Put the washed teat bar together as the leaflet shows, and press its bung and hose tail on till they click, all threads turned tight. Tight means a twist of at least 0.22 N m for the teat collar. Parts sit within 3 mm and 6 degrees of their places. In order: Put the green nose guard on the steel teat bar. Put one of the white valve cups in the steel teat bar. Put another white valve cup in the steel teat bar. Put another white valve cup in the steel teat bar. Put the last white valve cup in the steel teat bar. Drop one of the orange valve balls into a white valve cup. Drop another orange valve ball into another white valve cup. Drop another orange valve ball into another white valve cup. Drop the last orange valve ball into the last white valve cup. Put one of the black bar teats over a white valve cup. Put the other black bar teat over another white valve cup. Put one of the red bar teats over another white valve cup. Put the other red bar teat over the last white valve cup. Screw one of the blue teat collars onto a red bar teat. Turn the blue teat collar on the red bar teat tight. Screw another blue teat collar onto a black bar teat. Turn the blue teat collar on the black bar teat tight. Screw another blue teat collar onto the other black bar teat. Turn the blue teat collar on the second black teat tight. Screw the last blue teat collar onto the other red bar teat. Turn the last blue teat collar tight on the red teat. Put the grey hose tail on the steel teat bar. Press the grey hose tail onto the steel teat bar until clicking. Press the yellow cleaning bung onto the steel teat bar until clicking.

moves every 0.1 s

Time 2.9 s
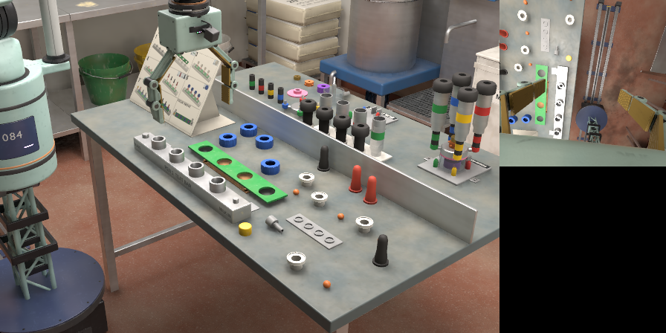C528 R465650600500600500419500441176e387497655

hold
B501500504
B503500515
B506500529
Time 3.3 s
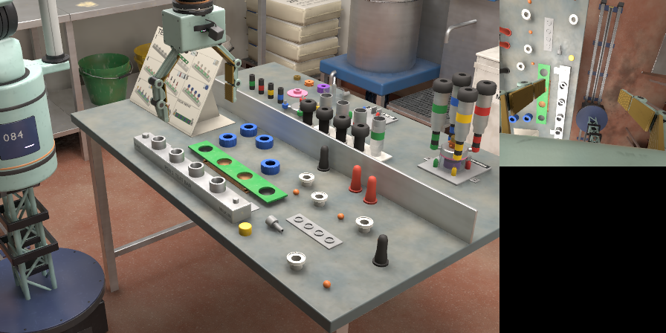C528 R469650603500600500421500438176e388497656

B509500544
B511499556
B513499565
B514499570
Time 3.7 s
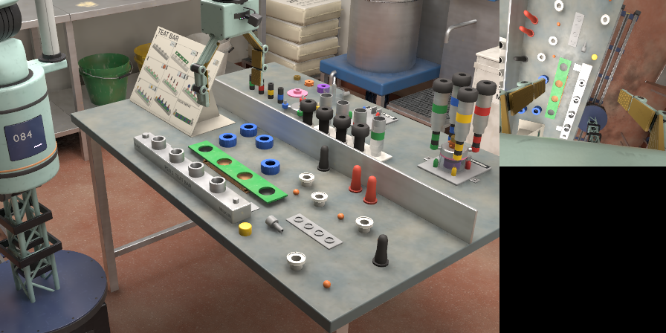C528 R489650630500600500433500426176e400497667

B515497573
B514496573
B513497569
B512497562
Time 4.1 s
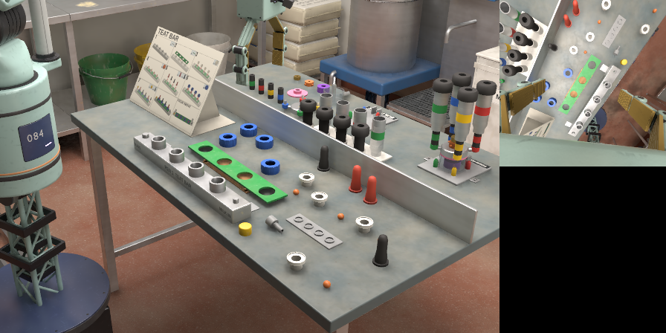C528 R507650667499600499450499413176e412497684

B510496552
B507496540
B504497526
B502499511
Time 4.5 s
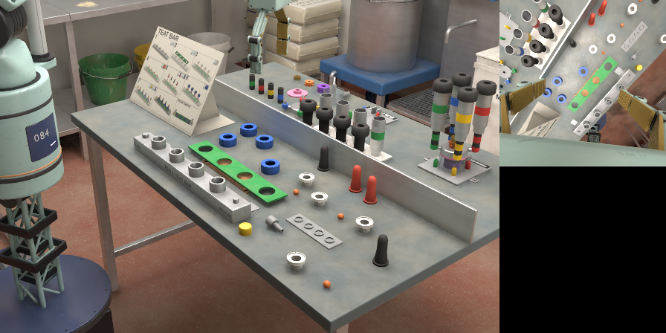C528 R512650686499600499460499408176e416497695

hold
hold
hold
hold
